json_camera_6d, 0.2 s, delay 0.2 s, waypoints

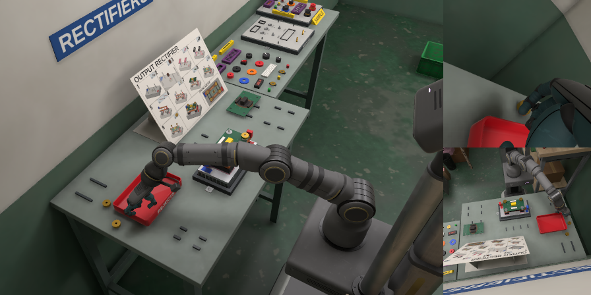R -246 197 1187, 0 70 71, -87 36 -35, 24, tips 13 14 91, 14 64 92, 5 37 62. Base. Camera 1032, 0 -71 -71
{"arm": {"position": [-0.246, 0.197, 1.187], "rotation": [0.499, 0.615, -0.611, -0.866, 0.356, -0.350], "gripper": 0.024, "thumb": [0.013, 0.014, 0.091], "index": [0.014, 0.064, 0.092], "middle": [0.005, 0.037, 0.062]}, "base": [0.000, 0.000, 0.000]}

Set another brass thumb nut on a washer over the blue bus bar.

{"arm": {"position": [-0.244, 0.198, 1.187], "rotation": [0.499, 0.615, -0.611, -0.866, 0.356, -0.350], "gripper": 0.023, "thumb": [0.013, 0.014, 0.091], "index": [0.014, 0.064, 0.092], "middle": [0.005, 0.037, 0.062]}, "base": [0.003, 0.000, 0.000]}
